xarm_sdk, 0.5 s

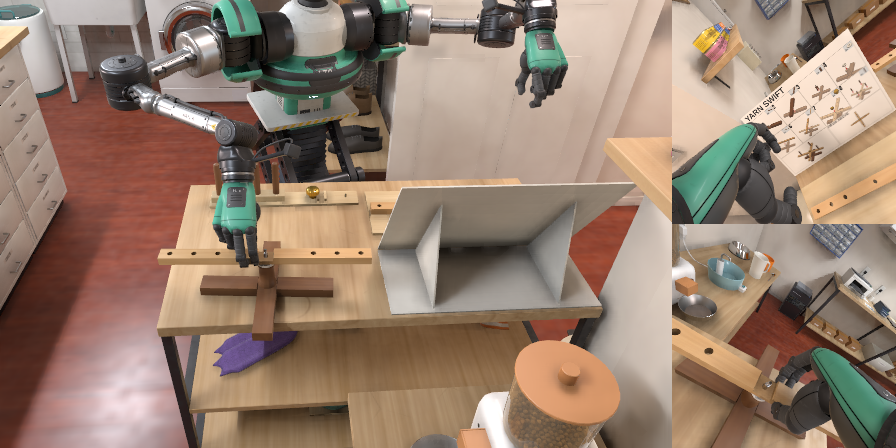R 582 -357 96, 3 7 -100, 90 -44 -1, 22, tips 14 29 124, 24 66 125, 5 67 125, -10 43 56, -22 42 51. L 585 245 301, -1 0 -100, -93 37 1, 32, tips 16 -15 109, 16 -80 109, 6 -44 74, -10 -40 66, -22 -39 60. Base. Camera 1340 -564 757, -71 36 -61, 43 90 3
right.set_servo_cartesian([582.4, -356.5, 96.0, -179.6, -4.1, 63.7])
right.set_gripper_position(196)
right.move_thumb(14.0, 29.1, 123.9)
right.move_index(23.6, 65.9, 125.1)
right.move_middle(5.5, 66.6, 124.6)
right.move_ring(-10.0, 43.2, 55.8)
right.move_little(-22.1, 41.6, 50.6)
left.set_servo_cartesian([585.5, 245.2, 300.7, 179.6, 0.0, -111.6])
left.set_gripper_position(284)
left.move_thumb(15.9, -14.6, 108.5)
left.move_index(15.9, -79.6, 109.1)
left.move_middle(6.1, -43.9, 74.0)
left.move_ring(-10.2, -40.4, 65.6)
left.move_little(-21.7, -39.3, 59.8)
base.move(0.0, 0.0, 0.0)

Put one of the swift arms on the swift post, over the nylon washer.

right.set_servo_cartesian([582.3, -356.6, 96.1, -179.6, -4.2, 63.7])
right.set_gripper_position(237)
right.move_thumb(13.8, 26.3, 124.3)
right.move_index(23.6, 68.6, 125.3)
right.move_middle(5.5, 68.3, 124.8)
right.move_ring(-10.1, 43.3, 55.6)
right.move_little(-21.8, 41.6, 50.5)
left.set_servo_cartesian([585.8, 245.1, 300.7, 179.6, 0.0, -111.6])
left.set_gripper_position(285)
left.move_thumb(15.9, -14.5, 108.6)
left.move_index(16.1, -79.3, 109.5)
left.move_middle(6.1, -43.9, 73.6)
left.move_ring(-10.3, -40.3, 65.6)
left.move_little(-21.0, -39.1, 59.0)
